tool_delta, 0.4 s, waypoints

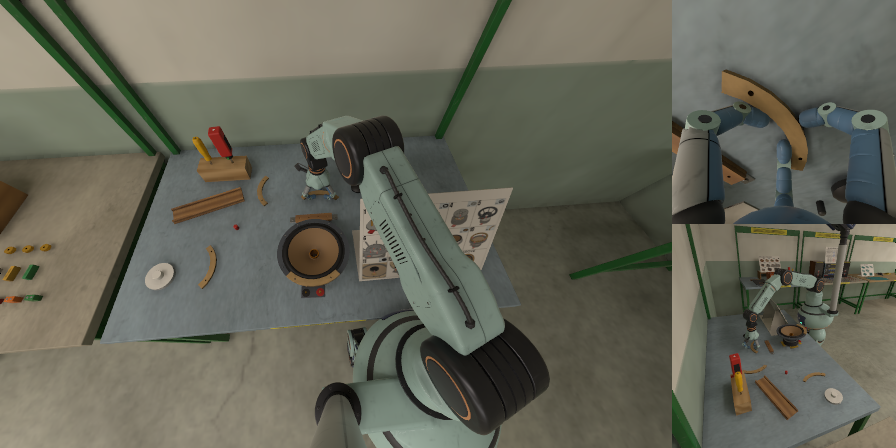R -67 752 554, 0 100 -1, 87 0 50, 37, tips 0 -26 132, 23 13 132, -23 14 132. Base. Camera 751, 0 87 48, 100 0 0

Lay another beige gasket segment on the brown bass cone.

R500500504500500500488t500505499i494496498m506496498 B499501500
